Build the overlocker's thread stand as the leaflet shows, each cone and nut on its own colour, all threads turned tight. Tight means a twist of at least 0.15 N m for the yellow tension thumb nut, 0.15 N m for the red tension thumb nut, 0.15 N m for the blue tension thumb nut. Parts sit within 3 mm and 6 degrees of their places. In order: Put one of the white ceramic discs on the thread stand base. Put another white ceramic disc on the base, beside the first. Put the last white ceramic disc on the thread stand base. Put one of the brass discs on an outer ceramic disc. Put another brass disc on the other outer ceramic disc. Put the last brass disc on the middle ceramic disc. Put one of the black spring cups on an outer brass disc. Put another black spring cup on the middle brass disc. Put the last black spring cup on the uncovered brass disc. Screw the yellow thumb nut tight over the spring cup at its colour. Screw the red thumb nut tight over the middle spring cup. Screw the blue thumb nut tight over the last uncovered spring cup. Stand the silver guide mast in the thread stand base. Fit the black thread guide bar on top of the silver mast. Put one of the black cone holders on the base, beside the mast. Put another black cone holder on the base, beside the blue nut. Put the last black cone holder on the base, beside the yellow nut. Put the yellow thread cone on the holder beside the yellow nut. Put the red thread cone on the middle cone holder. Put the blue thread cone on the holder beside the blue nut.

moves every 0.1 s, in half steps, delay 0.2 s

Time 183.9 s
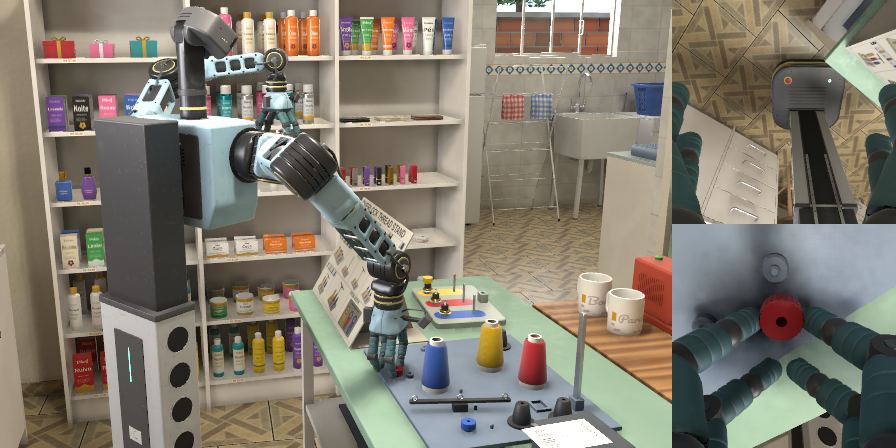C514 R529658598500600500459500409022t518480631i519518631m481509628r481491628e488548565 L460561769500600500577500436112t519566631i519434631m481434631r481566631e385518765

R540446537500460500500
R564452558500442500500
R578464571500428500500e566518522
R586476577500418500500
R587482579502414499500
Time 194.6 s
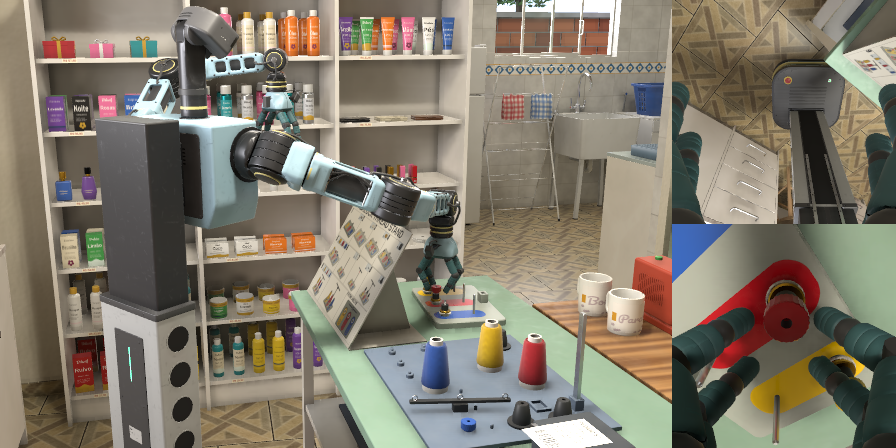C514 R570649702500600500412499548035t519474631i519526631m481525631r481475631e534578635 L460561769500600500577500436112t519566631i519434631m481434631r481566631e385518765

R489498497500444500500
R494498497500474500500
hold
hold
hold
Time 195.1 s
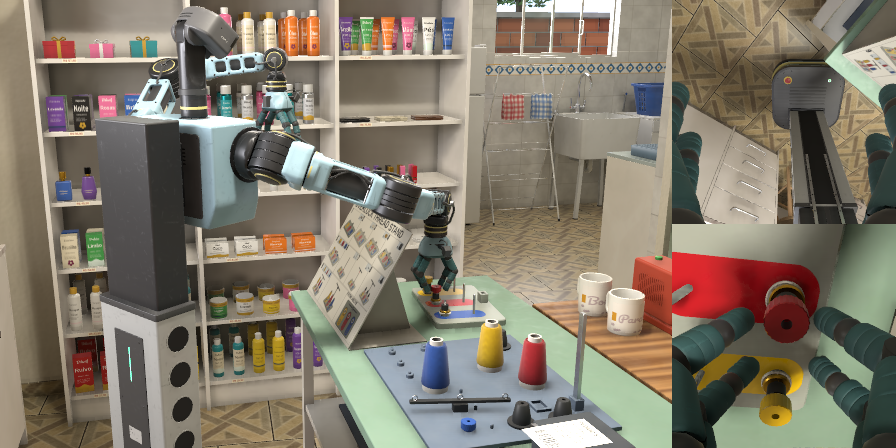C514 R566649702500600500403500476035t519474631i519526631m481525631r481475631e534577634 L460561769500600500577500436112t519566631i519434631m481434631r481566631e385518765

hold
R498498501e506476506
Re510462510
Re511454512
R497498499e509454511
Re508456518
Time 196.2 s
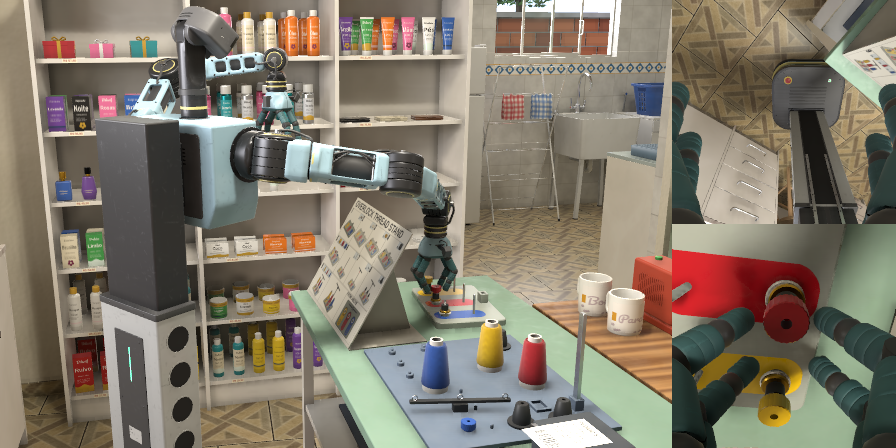C514 R566649702500600500403500475035t519474631i519526631m481525631r481475631e537563638 L460561769500600500577500436112t519566631i519434631m481434631r481566631e385518765

hold
hold
hold
Rt500501500i500499500r500501500
Rt500503499i500496499m500496499r500505499
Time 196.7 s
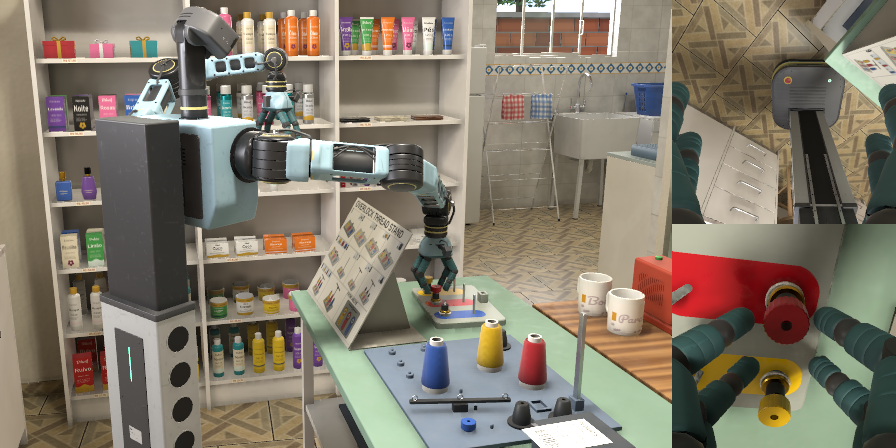C514 R566649702500600500403500475035t519474631i519526631m481525631r481475631e538561639 L460561769500600500577500436112t519566631i519434631m481434631r481566631e385518765

Rt500501500i500499500m500500501r500501500
R496498500502496499500
R493496500502490499500t500501501i500499501m500499501r500501501
R493496500501488497500t500504500i500496500m500495500r500504500
R495496499500486500500t500505500m500494500r500505500
R496498498500490500500t500505500i500495500m500494500r500505500
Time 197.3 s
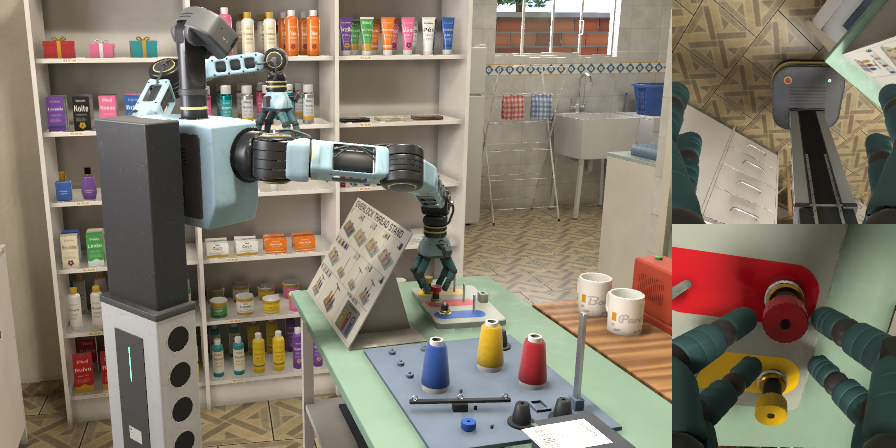C514 R566649702500600500404500472031t519476631i519524631m481524631r481477631e538561638 L460561769500600500577500436112t519566631i519434631m481434631r481566631e385518765

R496498498500494500500t500505500i500495500m500495500r500504500
Rt500501500i500499500m500498500r500501500
Rt500504499i500494498m500494498r500505498
Rt500506497i500490496m500491496r500509496
Ri500491497r500508497
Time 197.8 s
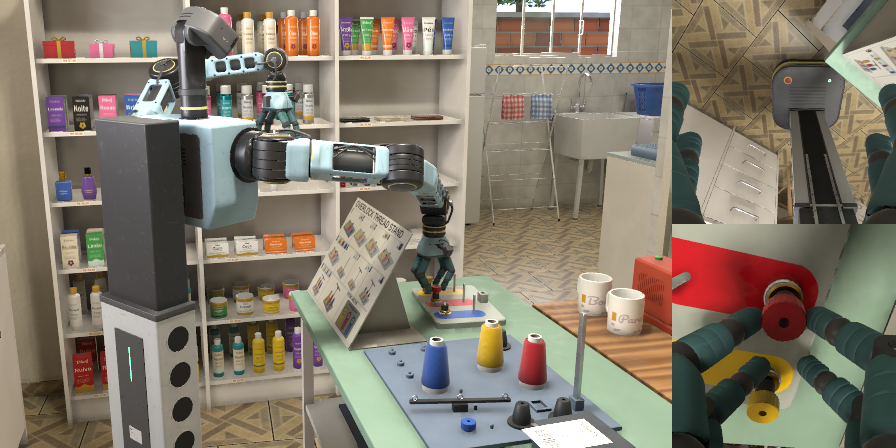C514 R565649702500600500406500466024t519480631i519521631m481517631r481483631e538561638 L460561769500600500577500436112t519566631i519434631m481434631r481566631e385518765

Rt500508498i500490497m500494498r500507498
hold
Rr500502500
hold
R496498498
hold
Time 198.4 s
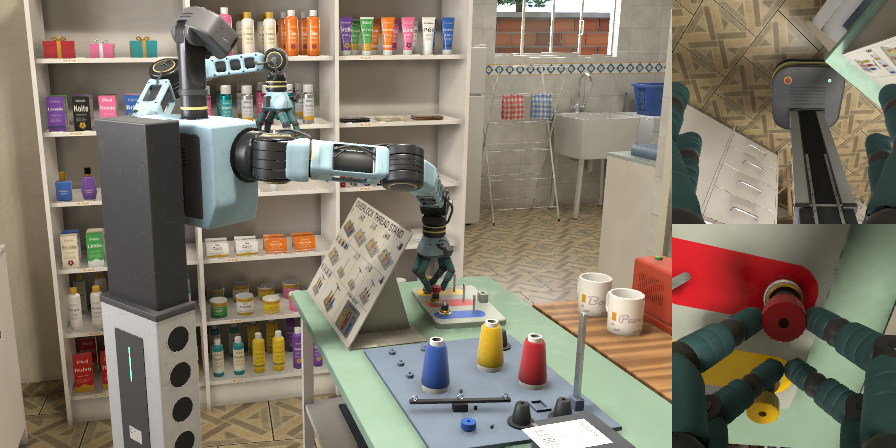C514 R565649702500600500406500466022t518481631i519519631m481508628r481492628e538561638 L460561769500600500577500436112t519566631i519434631m481434631r481566631e385518765

hold
R501498497500522500500
R506498499500550500500
R511498498500584500500e498498513
R514498496500608500500e498500513
R517498493500622500500e499498514
R515498489500628500500
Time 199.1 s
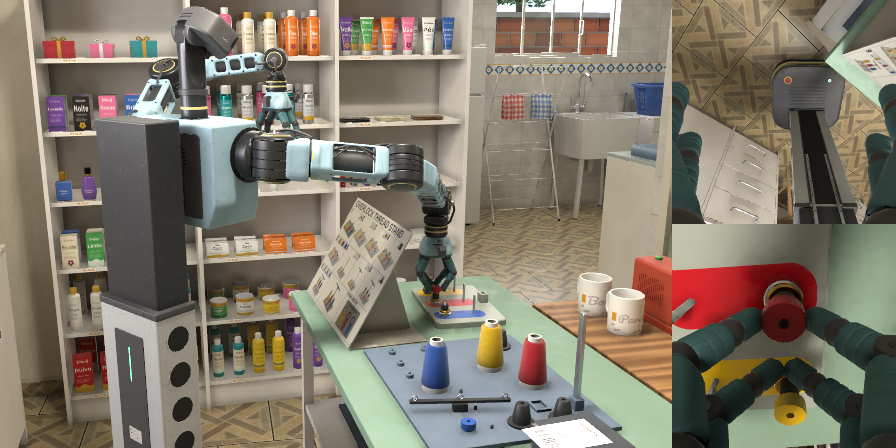C514 R567649702500600500400500501022t518481631i519519631m481508628r481492628e538561638 L460561770500600500577500436112t519566631i519434631m481434631r481566631e385518765

R513498486500628500500
R512498484500628500500
R508498482500628500500e501500497
R504498479500630500500e500494493
R500498477500630500500e501492490
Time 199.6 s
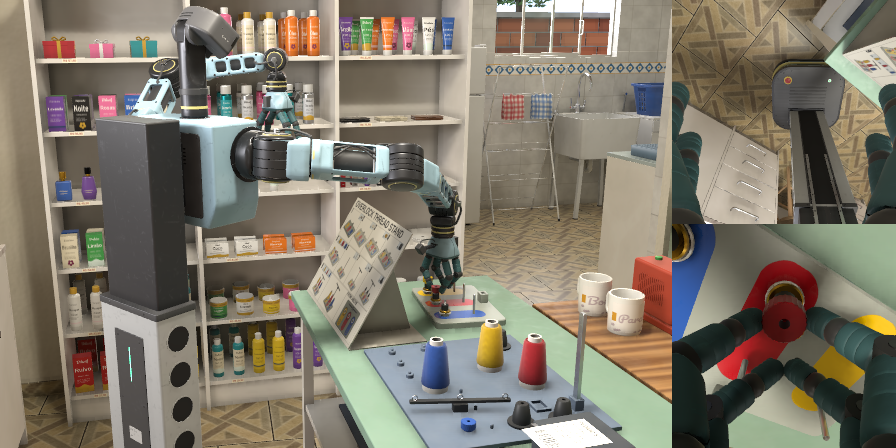C514 R571649700500600500446500584022t518481631i519520631m481508628r481492628e538560639 L461561769500600500577500436112t519566631i519434631m481434631r481566631e384518765

R496498477500628500500e501494486
R492498479500628500500e500492484
R489498481502628499500e502494483
R486498483502628499500e502492487
R482498485501626502500e501492490
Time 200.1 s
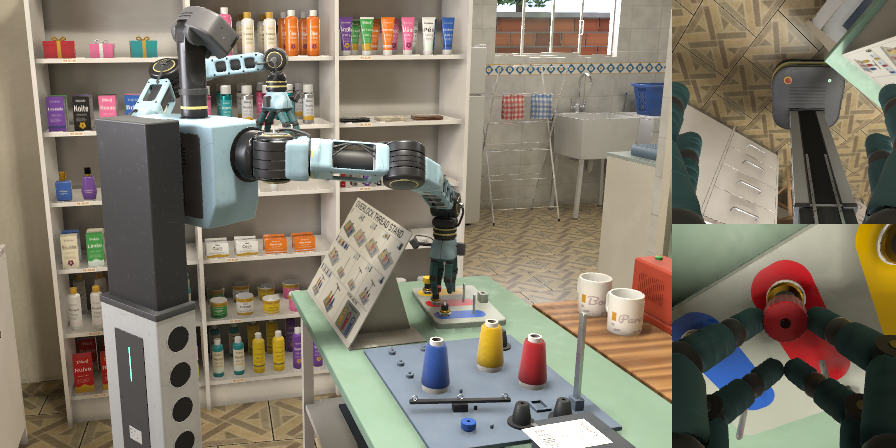C514 R571649695500600500544500590022t518482631i519520631m481508628r481492628e538559635 L461561769500600500577500436112t519566631i519434631m481434631r481566631e385518765

R480498489501628502500
R479498491501628502500
R477498497500628500500
R478498501500628500500e500494500
R480498505500628500500e501490509
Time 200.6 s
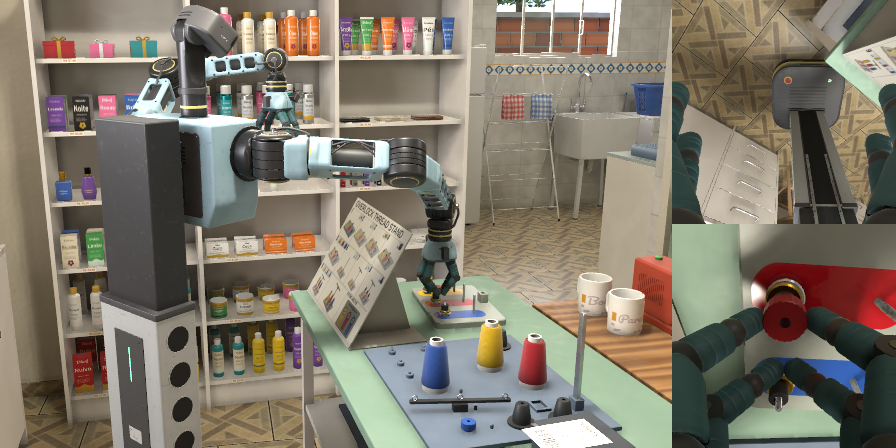C514 R567649693500600500599500510022t518482631i519520631m481508628r481492628e538557632 L460561769500600500577500436112t519566631i519434631m481434631r481566631e385518765

R481498507500624500500
R484498509500606500500
R490498506500580500500
R493498504500548500500
hold
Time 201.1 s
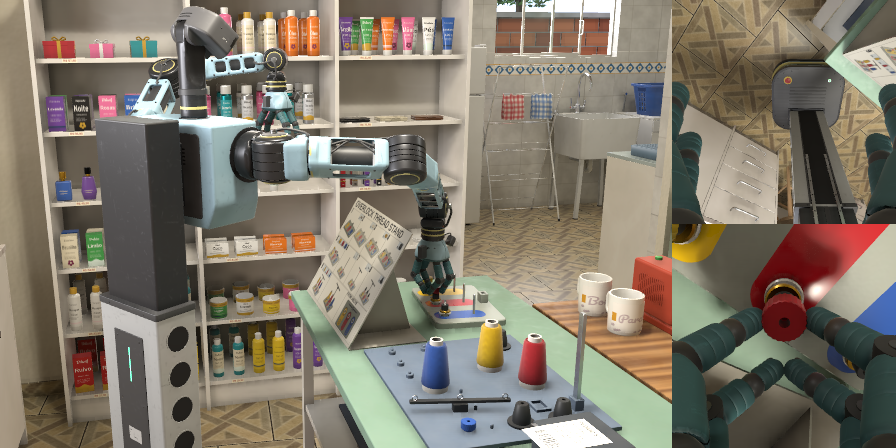C514 R563649694500600500567500426022t518481631i519520631m481508628r481492628e538556632 L460561770500600500577500436112t519566631i519434631m481434631r481566631e385518765

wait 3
Rt500504499i500495499
Rt500499500i500499500
Rt500498500i500502500m500502500r500498500
Rt500496500i500504500m500505500r500495500
Rt500494500i500507500m500512502r500489502
Ri500504500m500513502r500488502
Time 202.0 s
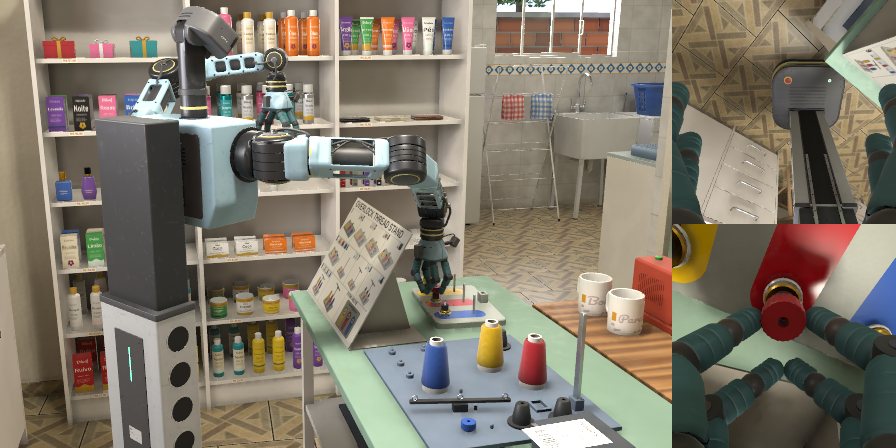C514 R563649695500600500556500417025t518479632i519520631m481508628r481492628e538556632 L460561769500600500577500436112t519566631i519434631m481434631r481566631e385518765

Rt500498500i500501500m500511502r500489502
Rt500501500
R499498498502488499500m500504501r500495501
R501500495502466499500
R507500492500436500500m500502501
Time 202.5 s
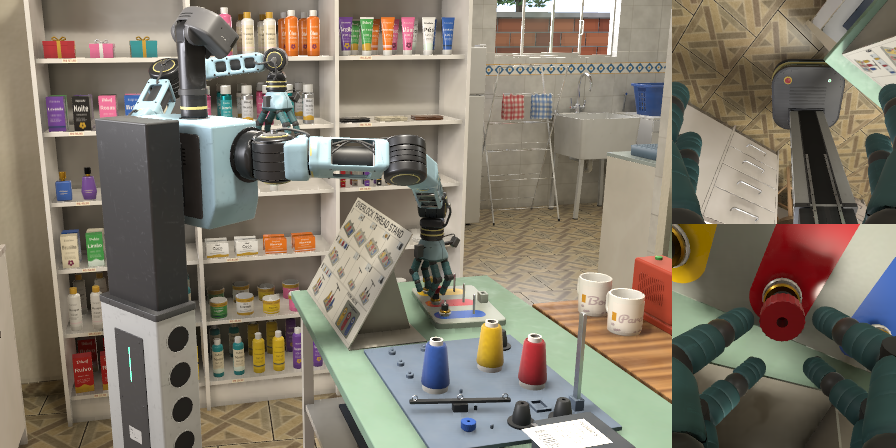C514 R563649695500600500556500417034t518474632i519525631m481522630r481478630e538556632 L460561769500600500577500436112t519566631i519434631m481434631r481566631e385518765

R512500489500406500500e500502500
R515498489500384500500e500504500
R518498492500376500500e499504503
R518498494499374498500e501506509
R516498500499372498500e500508512
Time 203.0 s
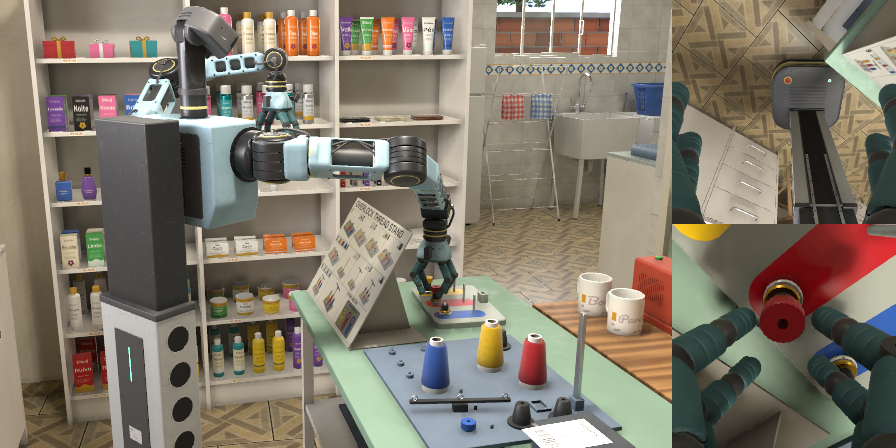C514 R565649693500600500591500458033t518475632i519525631m481524631r481476631e538556631 L460561769500600500577500436112t519566631i519434631m481434631r481566631e385518765

R516498504499372498500e499508514
R517498509500372500500e498510517
R514498513500372500500e499512522
R511498515500372500500e498512520
R507498517499372498500e497506523
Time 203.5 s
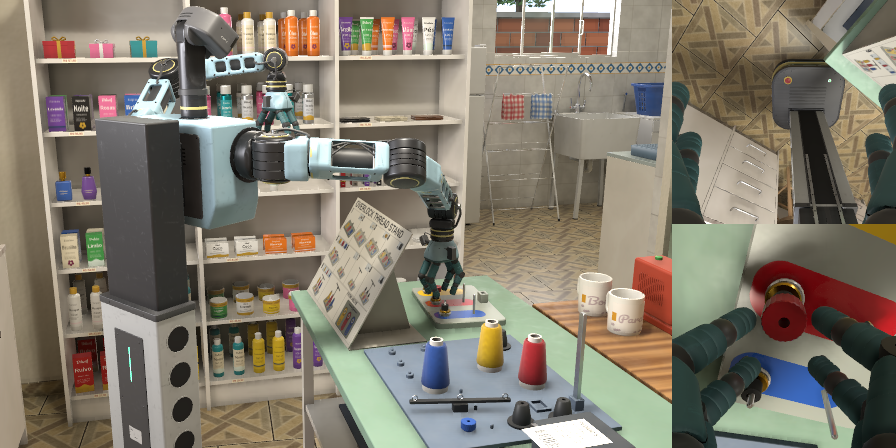C514 R570649693500600500584500555033t518475632i519525631m481524631r481476631e538558633 L460561769500600500577500436112t519566631i519434631m481434631r481566631e385518765

R504498519499372498500e497510523
R499498519500372500500e496508521
R495498519500374500500e497510518
R490498519500372500500e497508518
R488498516499372498500e497504515
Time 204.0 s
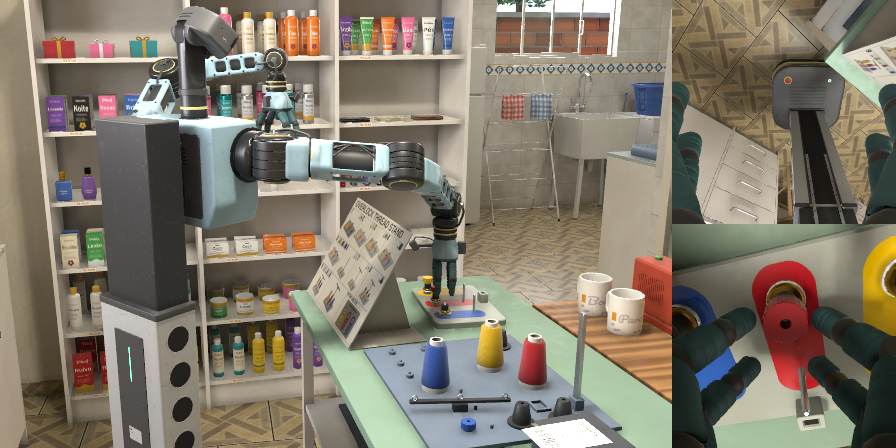C514 R572649697500600500497500600033t518475632i519525631m481524631r481476631e538560637 L460561769500600500577500436112t519566631i519434631m481434631r481566631e385518765

R485498513500372500500e497502511
R482498513500374500500e497502506
R480498509500374500500e499504505
R478498506502372499500
R479498500500384500500t500506500i500495500m500495500r500504501
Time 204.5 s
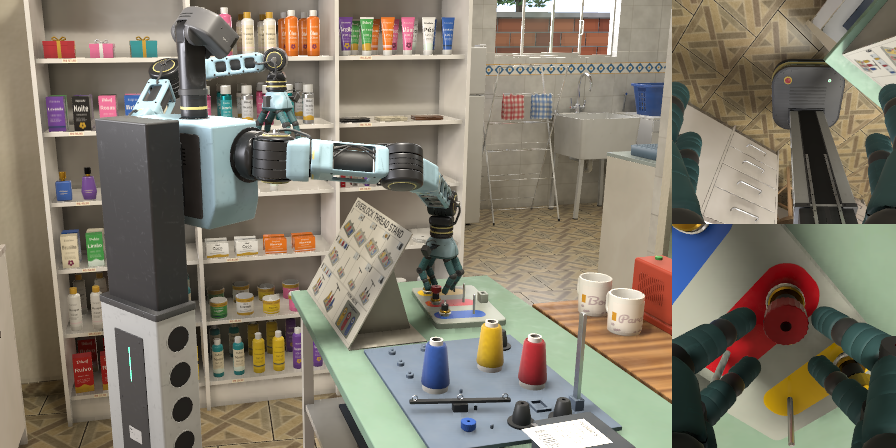C514 R569649701500600500414500550033t518475632i519525631m481524631r481476631e538561639 L460561769500600500577500436112t519566631i519434631m481434631r481566631e385518765

R482498497500406500500e501498497
R488498495500438500500t500506500i500495500m500495500r500505500
R494498497500468500500t500502500i500495500m500495500r500506500
Rt500504498i500495498m500496498r500505498
Rt500507497i500490497m500492497r500508497
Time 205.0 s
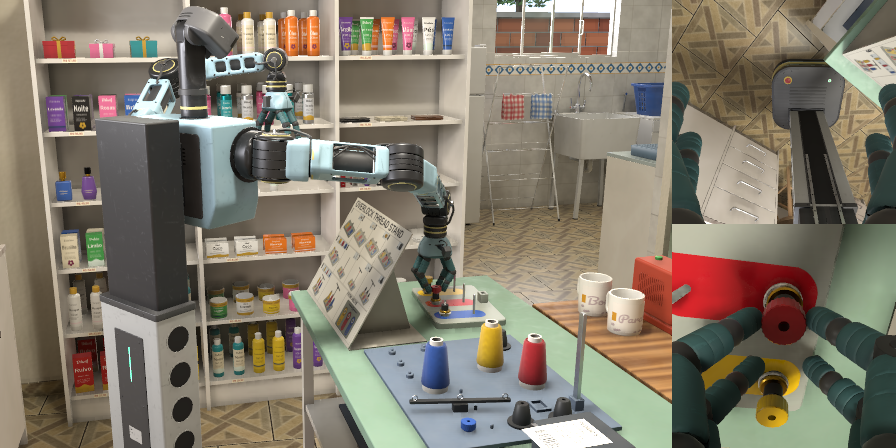C514 R566649702500600500404500471025t518480632i519521631m481520631r481479632e538560638 L460561769500600500577500436112t519566631i519434631m481434631r481566631e385518765

Rt500508497i500490496m500492497r500508497
Rt500508498i500489497
R498498501502512499500
R499496503502534499500
R505496504500564500500
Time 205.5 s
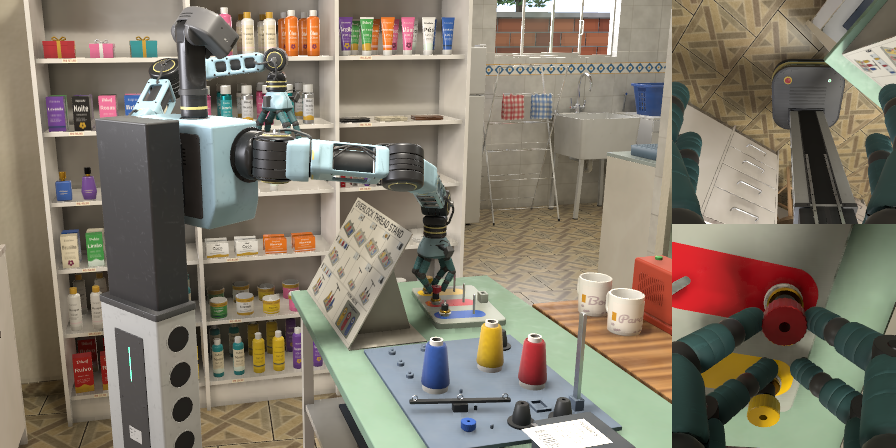C514 R566649702500600500406500466022t519481631i519520631m481511628r481489629e538560638 L461561769500600500577500436112t519566631i519434631m481434631r481566631e385518765

R511498503500594500500
R514498501500616500500e498500517
R516498495500626500500e499496514
R515498494500628500500
R515498489500630500500
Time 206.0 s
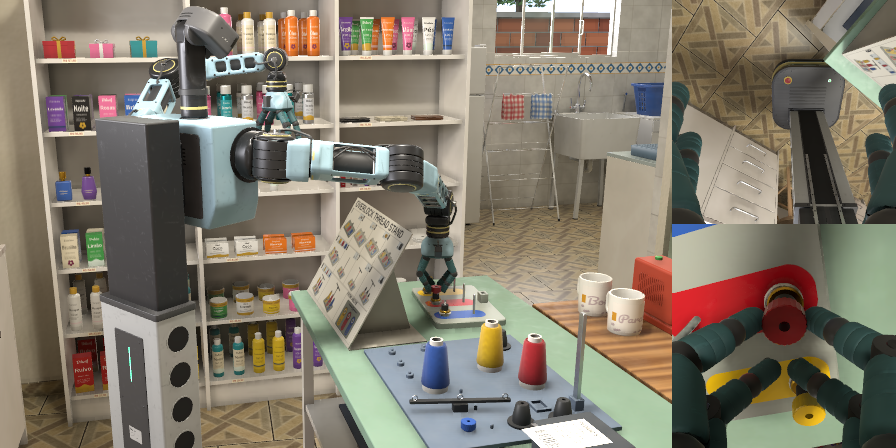C514 R568649702500600500402500519022t519481631i519519631m481510628r481490628e538561639 L461561769500600500577500436112t519566631i519434631m481434631r481566631e385518765

R511498487500630500500
R509498483500630500500e500498493
R505498481500628500500e501494490
R501498481500628500500e501488490
R497498479500628500500
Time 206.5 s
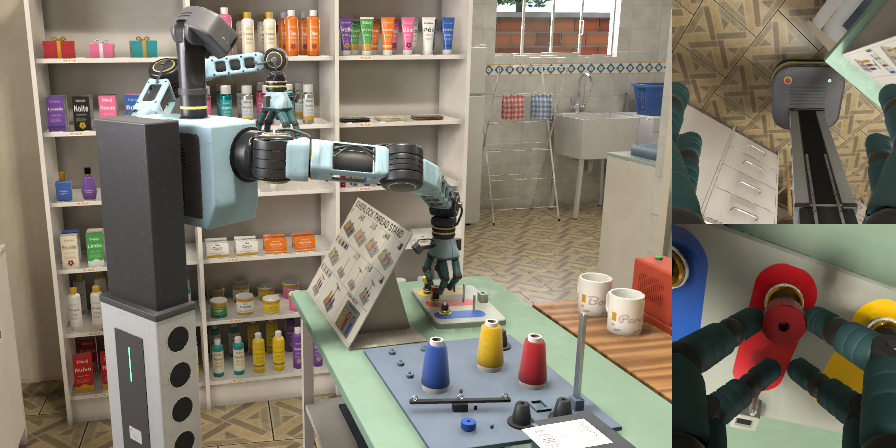C514 R571649699500600500465500594022t519481631i519519631m481510628r481490628e538561638 L460561769500600500577500436112t519566631i519434631m481434631r481566631e385518765

R493498481500630500500
R489498481500630500500
R486498483500628500500
R483498487500628500500e501490490
R481498490500628500500e500488493
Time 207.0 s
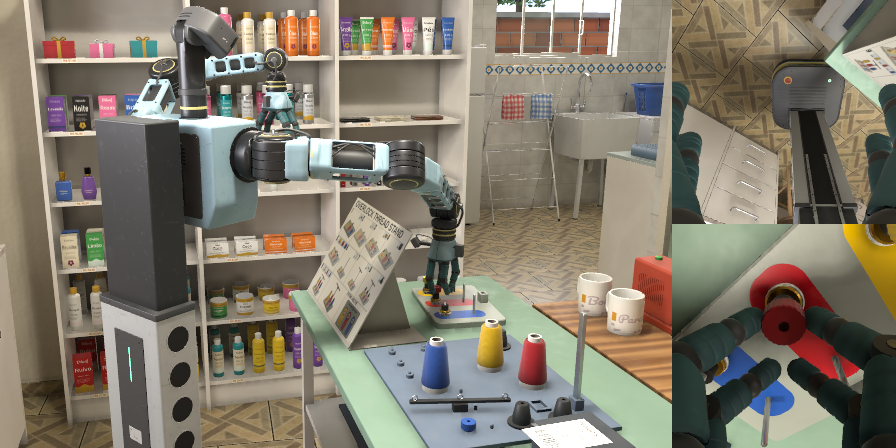C514 R570649695500600500561500579022t518481631i519519631m481510628r481490628e538559634 L460561769500600500577500436112t519566631i519434631m481434631r481566631e385518765

R480498493500628500500e501490497
R477498497500628500500e500494496
R478498501500628500500e500498500
R480498505500628500500e499498503
R481498507500616500500e500498507
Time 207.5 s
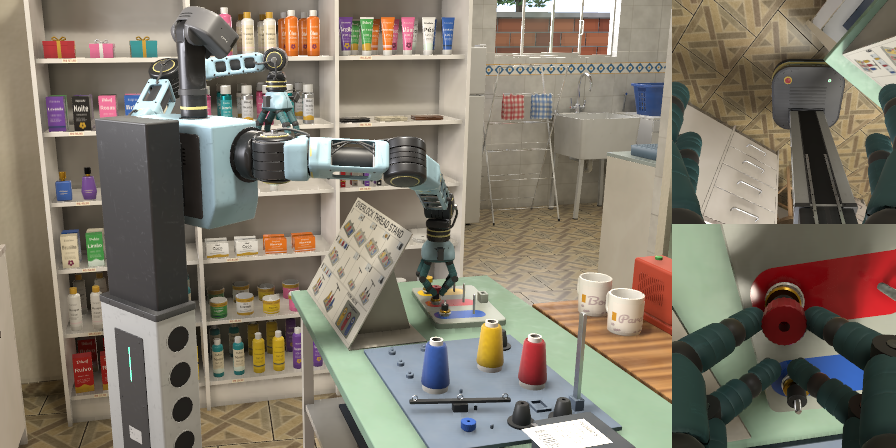C514 R566649693500600500599500490022t518481631i519519631m481510628r481490628e538556632 L460561770500600500577500436112t519566631i519434631m481434631r481566631e385518765

R485498506500594500500e500496512
R489498504500564500500
hold
R495498499500512500500
hold
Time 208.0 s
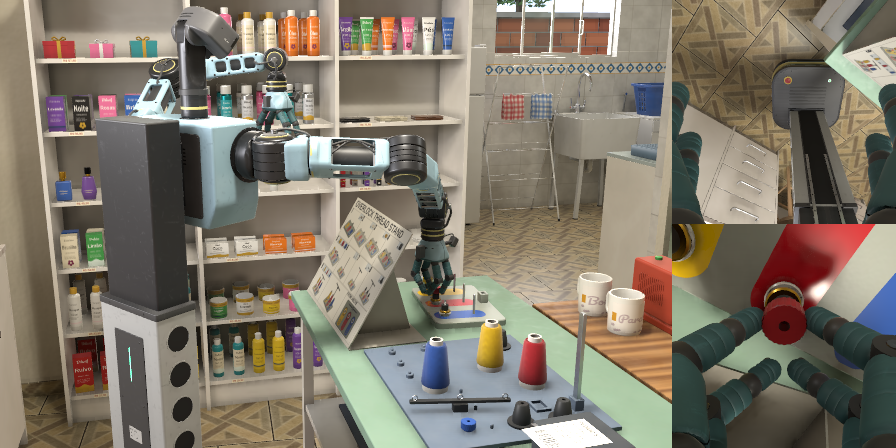C514 R563649695501600500560500420022t519481631i519519631m481510628r481490628e538556633 L461561770500600500577500436112t519566631i519434631m481434631r481566631e385518765

hold
hold
R497498499500500500500
hold
hold
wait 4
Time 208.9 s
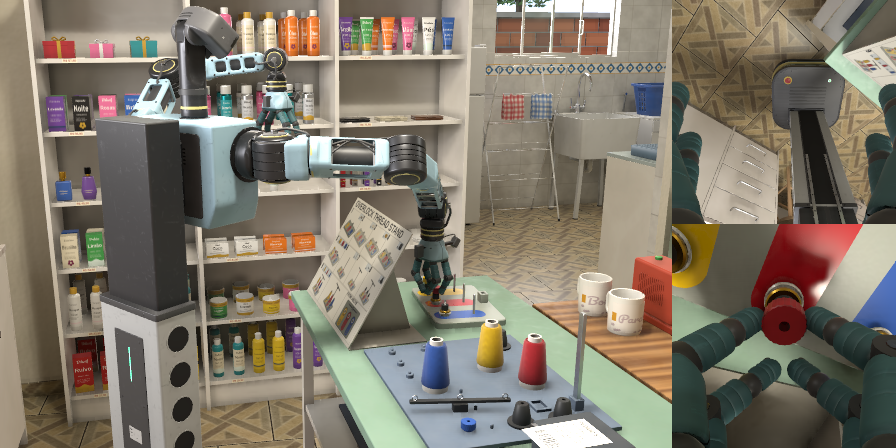C514 R563649695500600500555500417022t519481631i519519631m481510628r481490628e538556633 L461561769500600500577500436112t519566631i519434631m481434631r481566631e385518765

hold
Rt500505498i501492497
Rt500501499i500498499
Rt500499500i500501500m500501500r500499500
Rt500497500i500503500m500504500r500496500
Rt500495500i500505500m500508501r500492501
Rt500494500i500506500m500510502r500490502
Rt500497500i500503500m500510502r500490502
Ri500500499
R499498498500494500500t500501500i500499500m500505501r500495501
R499498494500474500500i500499500m500503501
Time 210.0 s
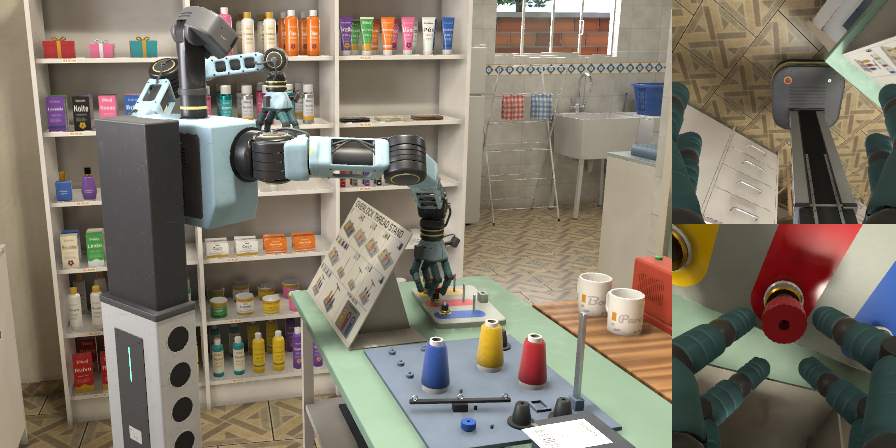C514 R563649695500600500555500417034t519475631i519525631m481518629r481482629e538556633 L460561769500600500577500436112t519566631i519434631m481434631r481566631e385518765

R500498488500448500500
R504498486500416500500
R511498487500392500500e500502496
R516498491500378500500e500502504
R518498494500374500500
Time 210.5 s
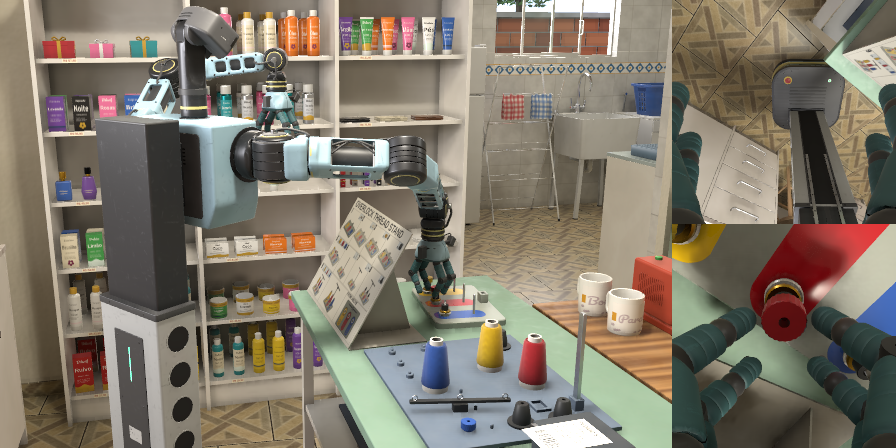C514 R564649694500600500577500436033t519475631i519525631m481524631r481476631e538556631 L460561769500600500577500436112t519566631i519434631m481434631r481566631e385518765

R518498499500372500500
R517498502500372500500
R517498506500372500500e499508519
R515498510499372498500e499506522
R512498514501372497500e499504522
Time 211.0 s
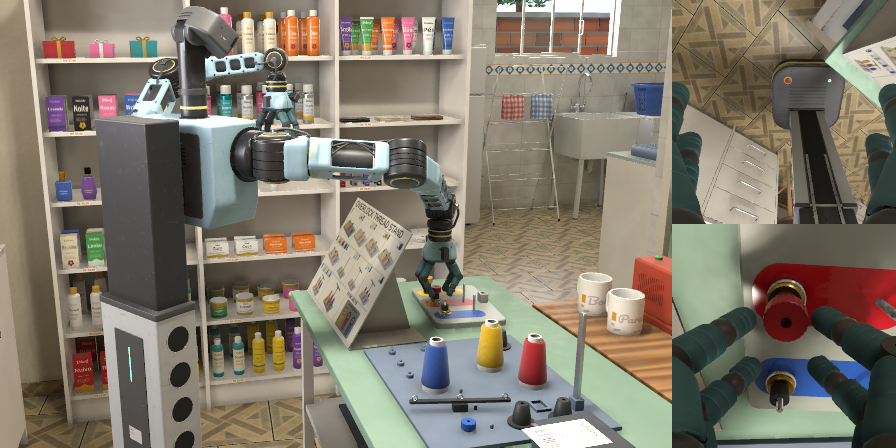C514 R568649693500600500596500530033t519476631i519525631m481524631r481476631e538558632 L460561769500600500577500436112t519566631i519434631m481434631r481566631e385518765

R509498516502372499500
R506498518500374500500
R500498521500372500500
R496498521499372498500e497510523
R492498518499372498500e498502524
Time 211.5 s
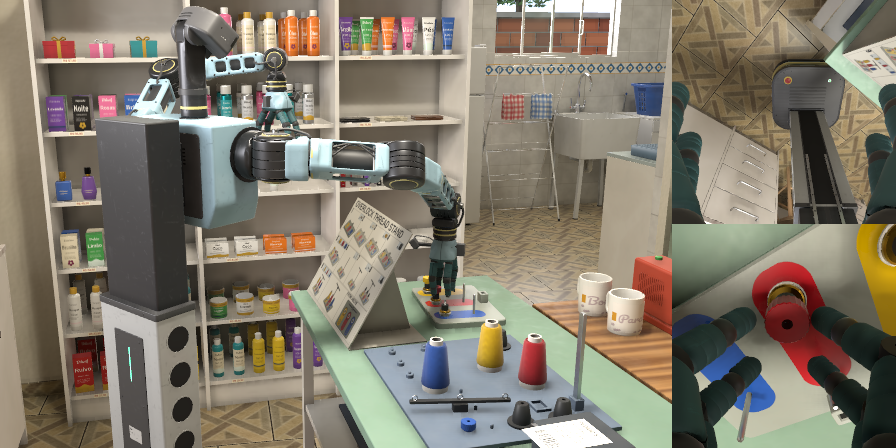C514 R571649696500600500526500597033t519476631i519525631m481524631r481476631e538559635 L460561769500600500577500436112t519566631i519434631m481434631r481566631e385518765

R489498518499372498500
R486498515500374500500
R482498513500374500500
R480498509500372500500e499502505
R480498505500372500500e499498503
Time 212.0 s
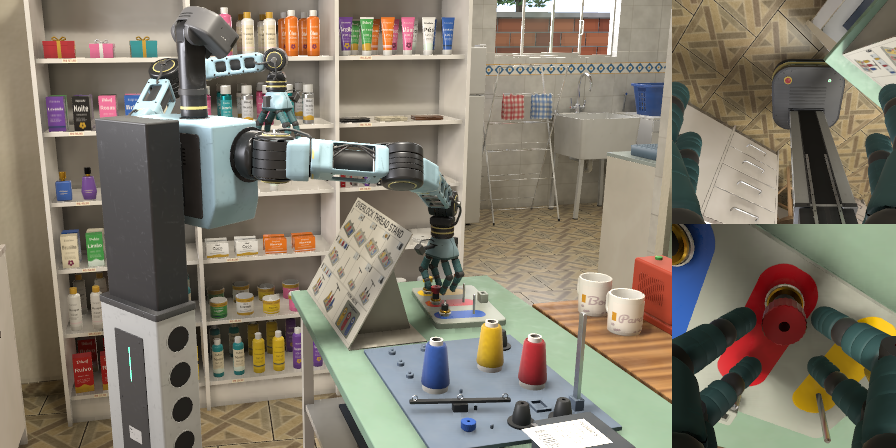C514 R570649700500600500431500573033t519476631i519525631m481524631r481476631e538560639 L460561769500600500577500436112t519566631i519434631m481434631r481566631e385518765

R479498503500378500500t500505500i500495500m500495500r500504500e499498498
R481498499502398499500e502500499
R485498497502424499500t500505500i500495500m500495500r500504500
R491498496500456500500t500500499i500495500m500495500r500504500
Ri500496500r500504500
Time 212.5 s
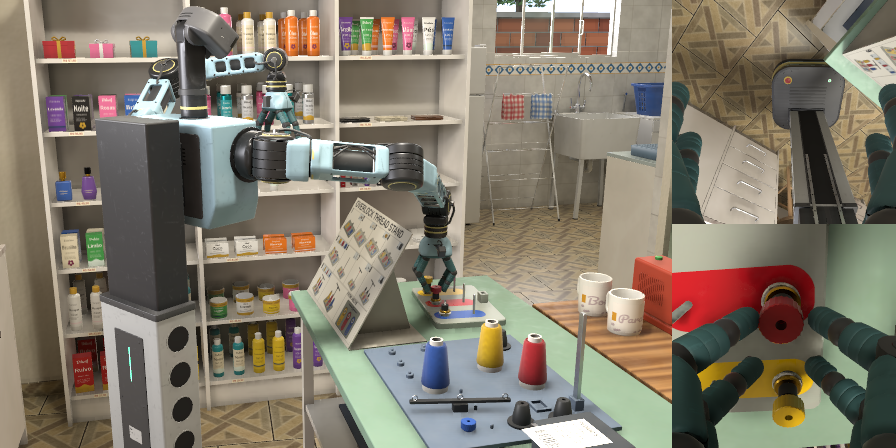C514 R566649702500600500401500485027t519478631i519522631m481521631r481479631e538560638 L460561769500600500577500436112t519566631i519434631m481434631r481566631e385518765

Rt500504499i500496499m500497499
Rt500509498i500492497m500493497r500506498
Rt500510498i500491496m500493497r500507497
R498498501500506500500i500491497m500494498
R502498503500524500500t500508498i500490497
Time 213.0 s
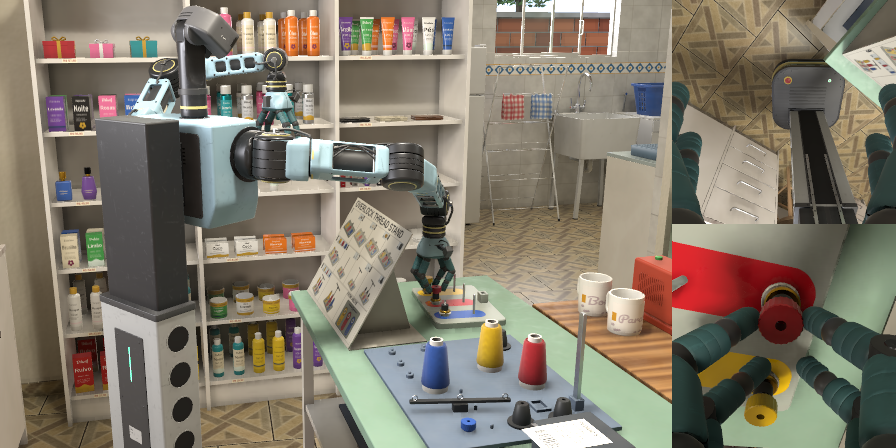C514 R565649702500600500406500466023t519479631i519518631m481515630r481484630e538560638 L460561769500600500577500436112t519566631i519434631m481434631r481566631e385518765

R506498503500550500500
R511498503500584500500
R514498501502608499500
R517498497499622498500e498498513
R517498493500626500500e500496512
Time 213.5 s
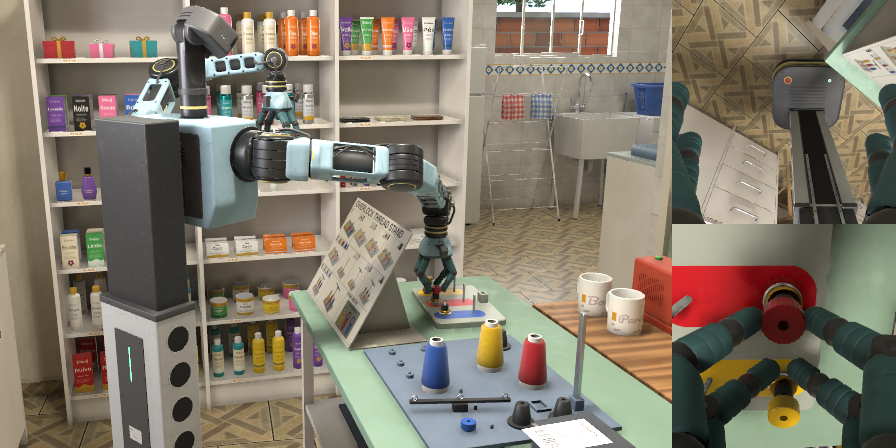C514 R567649702500600500400500494022t519481631i519519631m481510628r481489628e538561639 L460561769500600500577500436112t519566631i519434631m481434631r481566631e385518765

R515498489500628500500
R513498486502628499500
R511498482500628500500
R508500482500628500500e500498493
R502500480500628500500e501490495
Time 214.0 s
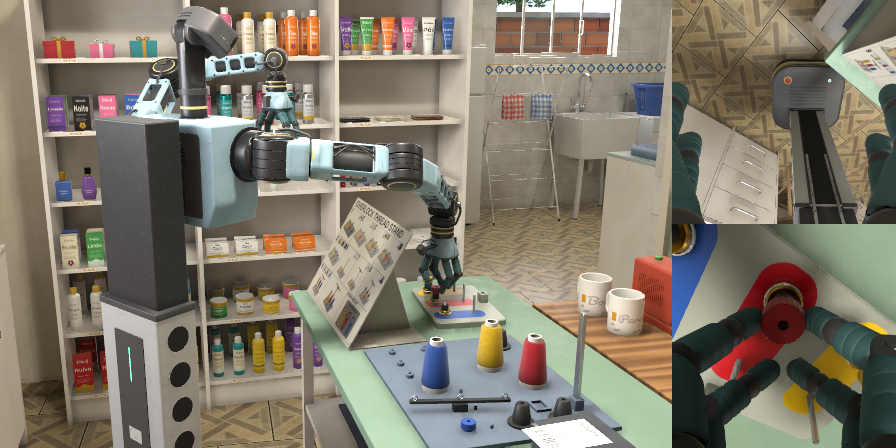C514 R570649700500600500440500580022t519481631i519519631m481509628r481490628e538561639 L460561769500600500577500436112t519566631i519434631m481434631r481566631e385518765

R500498479500628500500 L497500499
R495500480500628500500
R491500480500628500500
R487498482500628500500e502494483
R484500484500628500500e501492486
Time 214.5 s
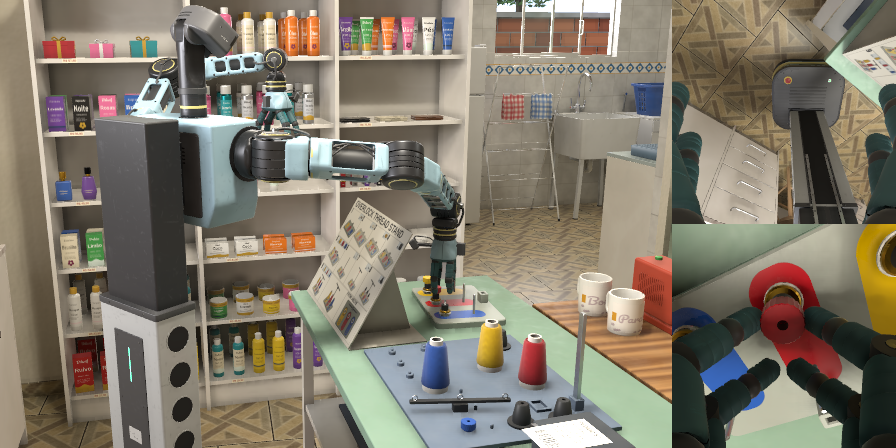C514 R571649696500600500537500593022t519480631i519519631m481509628r481490628e538559636 L460561769500600500577500436112t519566631i519434631m481434631r481566631e385518765

R481500488500628500500e500490488
R479500491500628500500e500494493
R477500497500628500500e500496496
R477500500501628502500e501496502
R477500504501628502500e501492509
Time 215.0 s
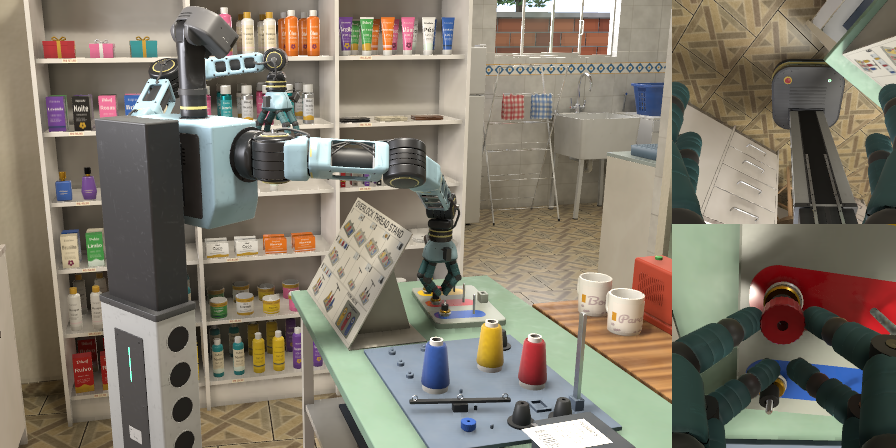C514 R568649693501600500598499518022t519480631i519519631m481509628r481490628e538557632 L460561769500600500577500436112t519566631i519434631m481434631r481566631e385518765

R481498507500622500500
R483498507500602500500
R488500507500576500500
R491500505500544500500
hold
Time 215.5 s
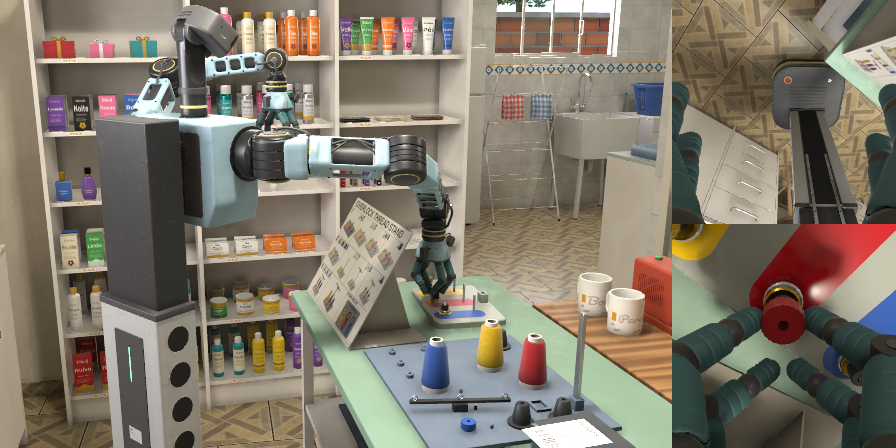C514 R564649694501600500571500430022t519481631i519519631m481509628r481490628e538556632 L460561769500600500577500436112t519566631i519434631m481434631r481566631e385518765

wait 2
Rt500506498i500489496
Rt500503499i500495498
Rt500499500i500501500
Rt500497500i500502500m500503500r500497500
Rt500495500i500504500m500505500r500495500
Rt500495500i500504500m500510501r500491501
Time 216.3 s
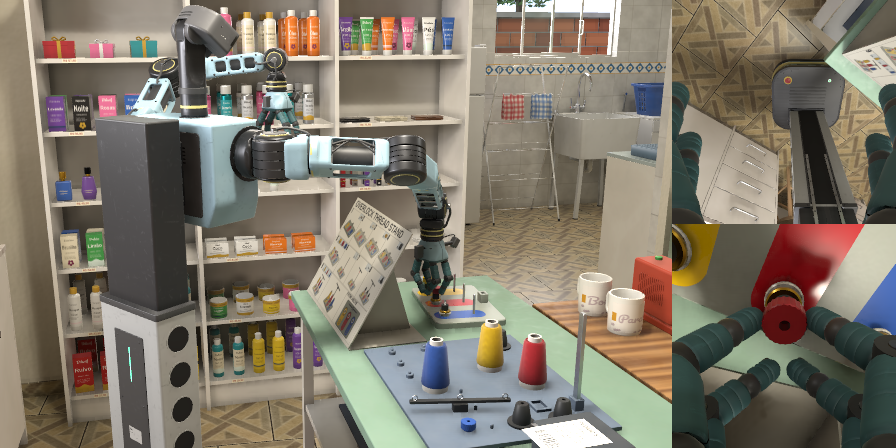C514 R563649695501600500556500417024t519480631i519521631m481509628r481490628e538556633 L460561769500600500577500436112t519566631i519434631m481434631r481566631e385518765

Rt500497500m500511502r500491502
Rt500499500m500509502r500492502
Rm500506502r500494502
R500496496500486500500m500504501
R500496493500462500500
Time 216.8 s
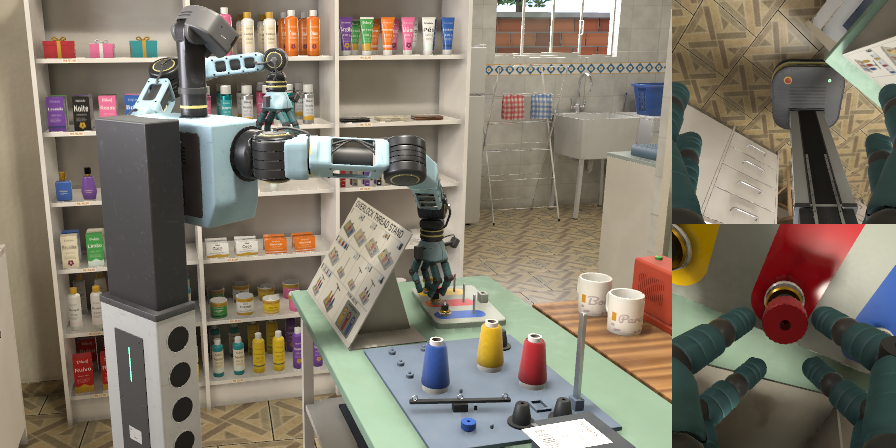C514 R563649695500600500556500417033t519475631i519525631m481521630r481479630e538556633 L460561769500600500577500436112t519566631i519434631m481434631r481566631e385518765

R506498490500428500500r500498501
R512498489500396500500e500504496
R516498488500376500500e500502500
R518498492500366500500e499502503
R520498498500364500500e500506512
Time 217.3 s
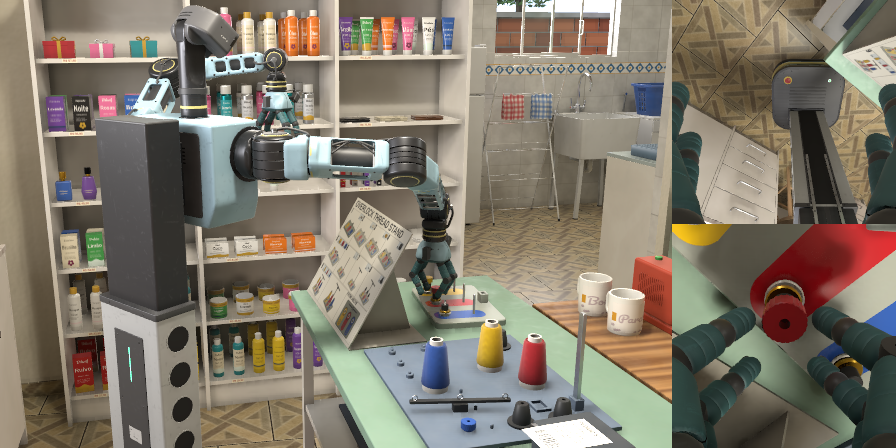C514 R565649693500600500589500454034t519475631i519525631m481524631r481476631e538557632 L460561769500600500577500436112t519566631i519434631m481434631r481566631e385518765

R518498503500364500500e499508514
R518498508499364498500e498510517
R516498512499362498500e498510520
R511498515499362498500e498512520
R508498518500364500500e496510521
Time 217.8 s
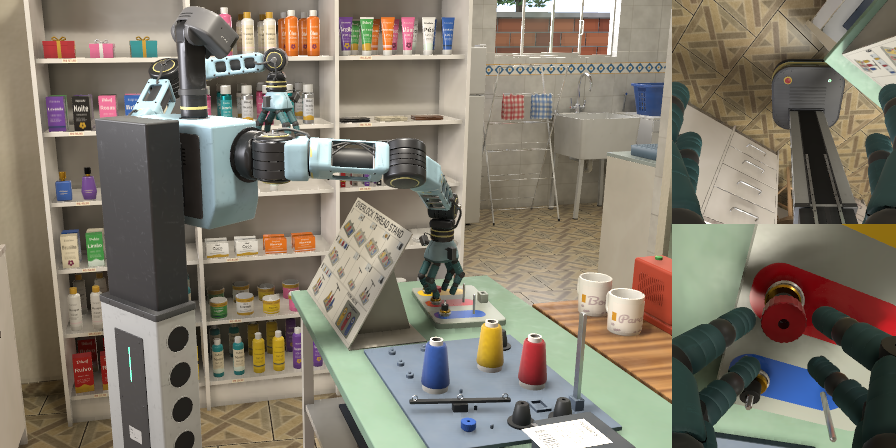C514 R570649694500600500583500556034t519475631i519525631m481524631r481475631e538558633 L460561769500600500577500436112t519566631i519434631m481434631r481566631e385518765

R504500519500364500500e497512523
R500498521500364500500e497508527
R496498521500364500500e496510521
R491498521500364500500e496508521
R487498517501364497500e498506513
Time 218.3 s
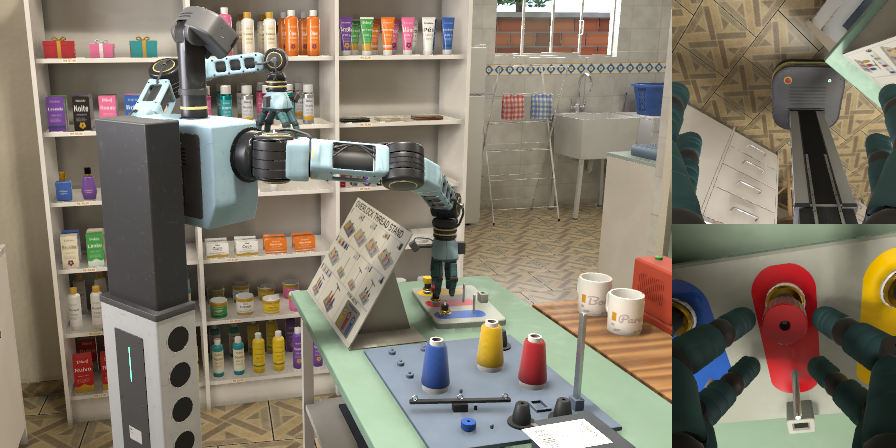C514 R571649698500600500488500599034t519475631i519525631m481524631r481475631e538560637 L460561769500600500577500436112t519566631i519434631m481434631r481566631e385518765

R483498514501362497500e499502510
R479498512499362498500e499502510
R477498509500364500500t500501500i500498500r500502500e500502507
R477498504500380500500t500505500i500494500m500496501r500505500
R481498499500402500500r500505500
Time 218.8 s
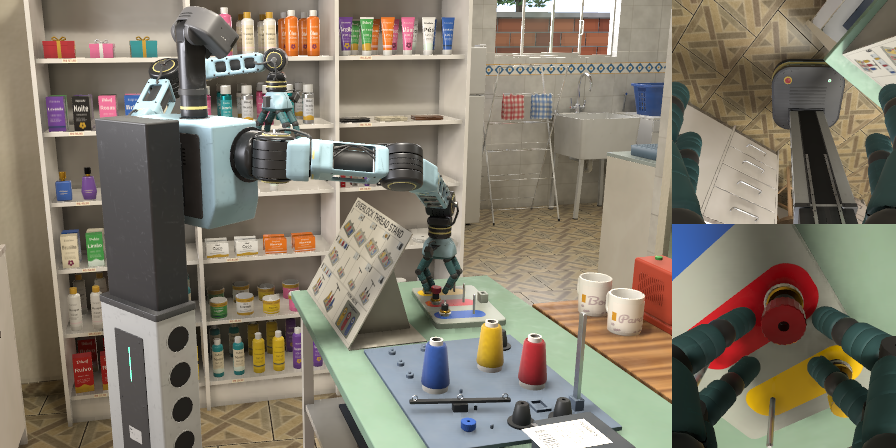C514 R568649702500600500407500536034t519475631i519525631m481524631r481475631e538561640 L460561769500600500577500436112t519566631i519434631m481434631r481566631e385518765

R487498498500436500500t500505500i500494500m500496500r500505500
R495498499500468500500t500499500i500495500m500495500r500505500
Rt500502500i500496499m500496499r500504499
R497498499t500506498i500491496m500492497r500507497
Rt500507498i500489496m500492497r500507497
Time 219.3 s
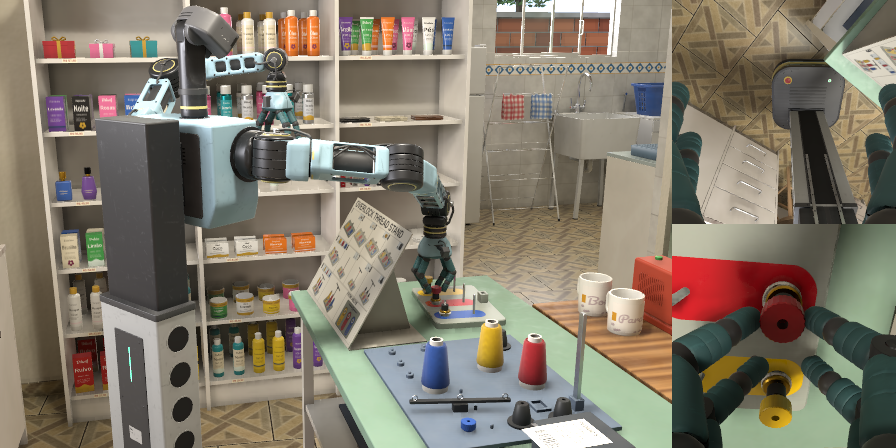C514 R566649702500600500402500479024t519479631i519520632m481520631r481481631e538561639 L460561769500600500577500436112t519566631i519434631m481434631r481566631e385518765

Rt500508498i500488496m500492497r500508497
R502498499500514500500t500512496i500482493m500488495r500512495
R504498500500536500500t500517493i500474488m500483492r500517492
R511498498500570500500i500473487
R514498496500600500500t500517493i500472487m500488494r500512494e498500508
